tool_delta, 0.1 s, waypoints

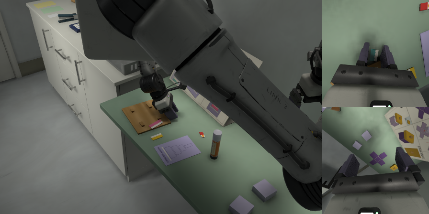R 394 483 613, 3 99 15, 99 -5 11, 94. L 54 805 983, 51 86 -5, -9 0 -100, 31. Base. Camera 825, 0 62 79, 100 0 0

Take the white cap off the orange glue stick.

R500500500 L500500500499500500483 B500500500
